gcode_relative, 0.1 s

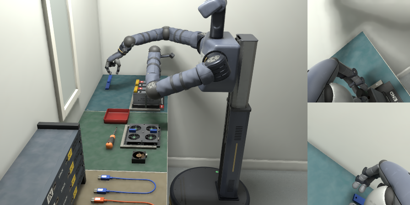R 639 -231 151, 0 0 -100, 100 0 0, 26, tips 15 27 124, 24 67 126, 7 67 125, -10 40 66, -21 39 59. L 359 -208 133, 0 0 -100, 2 100 0, 8, tips 15 -34 124, 25 -56 125, 7 -59 125, -10 -43 56, -22 -42 51. Base. Camera 339 1644 874, 2 -89 -45, -100 -3 0

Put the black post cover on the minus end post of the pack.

T1 G91 G1 X0.0 Y0.0 Z0.0 A0.0 B0.0 C0.0 S26.2
T2 G91 G1 X-0.1 Y0.4 Z-0.3 A-0.9 B-0.2 C-0.1 S0.0
